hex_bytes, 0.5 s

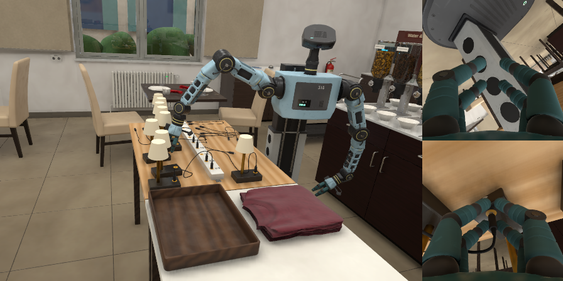R -174 607 1437, -26 96 -10, -2 -11 -99, 4, tips 18 -10 131, 19 10 131, -19 11 132, -19 -11 131. L 741 957 1699, -77 63 -1, -43 -53 -73, 17, tips 19 17 131, 19 -17 131, -19 -16 131, -19 17 131. Base. Camera 1465, 2 36 93, 100 -7 0

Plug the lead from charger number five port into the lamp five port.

81A7EF86D800800800F888008008008008008008007F37F38008107F18077FA7FB800800800D79800800800800800800800800800800800800800800800
